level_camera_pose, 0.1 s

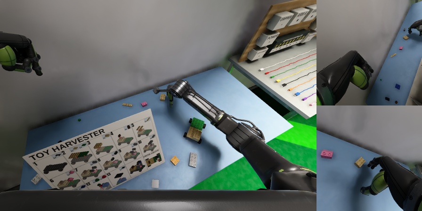R 72 592 475, -2 100 -1, -4 1 100, 72, tips 15 3 124, 24 90 125, 6 90 125, -10 41 65, -22 39 59. L -356 245 301, 1 100 -1, -17 0 -99, 0, tips 21 -43 81, 18 -44 123, 6 -43 75, -10 -40 66, -22 -39 60. Base. Head 0 54. Camera 1415, 0 81 59, 100 0 0
R518648369498600499496501600072t500500500i500500500m500500500r500500500l500500500 L411561325501600499483500401000t500500500i500500500m500500500r500500500l500500500 B500500500 E500500

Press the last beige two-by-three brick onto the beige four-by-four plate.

R512650379499600499514501599072 Lt500499499i500499500
